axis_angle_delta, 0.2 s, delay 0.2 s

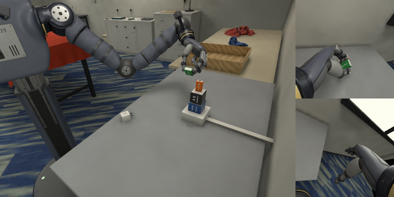R 509 2 268, 0 0 -100, 100 0 0, 96, tips 15 -12 123, 21 106 124, 4 106 125, -13 107 122, -28 104 102. L 470 575 194, 31 -67 -68, -91 -42 0, 25, tips 15 -26 124, 24 -67 125, 6 -66 125, -10 -43 56, -22 -41 51. Camera 889 145 449, -73 41 -55, 53 85 -6

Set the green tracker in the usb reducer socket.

right position: 0.0 0.0 0.0
left position: 3.0 0.1 2.1; rotation: -0.90 -0.44 -0.04 17.4; gripper: 1.1; thumb: 0.0 -1.3 -0.3; index: -0.1 0.6 -0.2; middle: -0.1 0.7 -0.2; ring: 0.0 0.0 0.0; little: 0.0 0.0 0.0
